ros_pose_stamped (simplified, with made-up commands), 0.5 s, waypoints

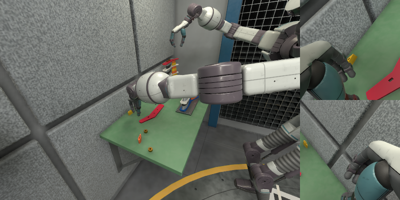R 713 -358 1266, 0 0 -100, 98 18 0, 30, tips 21 33 153, 33 83 155, 9 83 154. L 940 107 898, -1 -1 -100, -73 69 1, 40, tips 21 -27 153, 34 -88 155, 9 -89 154. Base. Camera 579 820 1422, 29 -82 -49, -95 -29 -8
right_pose: {position: {x: 0.7128, y: -0.3577, z: 1.2659}, orientation: {x: 0.641, y: 0.767, z: -0.001, w: 0.002}}
right_gripper: {position: 0.0299}
right_thumb: {thumb_x: 0.0213, thumb_y: 0.0327, thumb_z: 0.1533}
right_index: {index_x: 0.0334, index_y: 0.0829, index_z: 0.1546}
right_middle: {middle_x: 0.0089, middle_y: 0.0831, middle_z: 0.1540}
left_pose: {position: {x: 0.9401, y: 0.1074, z: 0.8984}, orientation: {x: 0.395, y: -0.919, z: 0.000, w: 0.007}}
left_gripper: {position: 0.0403}
left_thumb: {thumb_x: 0.0211, thumb_y: -0.0274, thumb_z: 0.1533}
left_index: {index_x: 0.0340, index_y: -0.0877, index_z: 0.1550}
left_middle: {middle_x: 0.0092, middle_y: -0.0885, middle_z: 0.1544}
base: {forward: 0.0000, left: 0.0000, turn_left: 0.000}

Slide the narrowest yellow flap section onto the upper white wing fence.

right_pose: {position: {x: 0.7126, y: -0.3581, z: 1.2661}, orientation: {x: 0.641, y: 0.767, z: 0.001, w: 0.001}}
right_gripper: {position: 0.0298}
right_thumb: {thumb_x: 0.0214, thumb_y: 0.0326, thumb_z: 0.1533}
right_index: {index_x: 0.0334, index_y: 0.0828, index_z: 0.1545}
right_middle: {middle_x: 0.0089, middle_y: 0.0830, middle_z: 0.1540}
left_pose: {position: {x: 0.9678, y: 0.1300, z: 0.8748}, orientation: {x: 0.470, y: -0.883, z: 0.001, w: -0.002}}
left_gripper: {position: 0.0399}
left_thumb: {thumb_x: 0.0213, thumb_y: -0.0274, thumb_z: 0.1532}
left_middle: {middle_x: 0.0092, middle_y: -0.0886, middle_z: 0.1543}
